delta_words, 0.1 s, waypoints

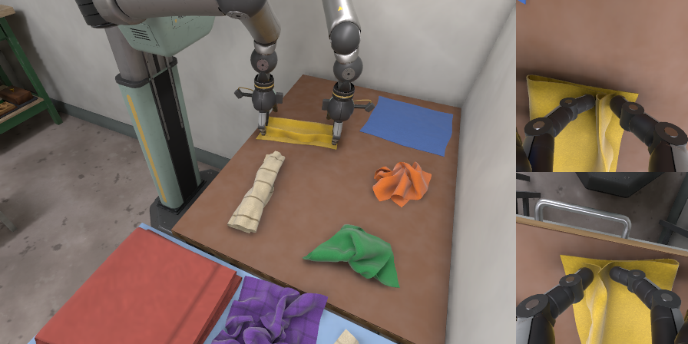R 11 610 836, 0 100 -1, 19 1 98, 15, tips 0 -18 145, 23 102 129, 0 15 146, -23 101 131. L 236 610 780, 1 100 0, -19 0 -98, 14, tips 0 17 145, 23 -103 129, 0 -15 146, -23 -99 133. Base. Camera 1429, -1 70 71, 100 2 0

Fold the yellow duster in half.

R left 1 down 2 near 5 tipaway 0 open 40t500479500i500501500m500523500r500502498 L left 1 down 1 near 5 tipaway 0 open 32t500514500i500500500m500478500r500496496 B500500500
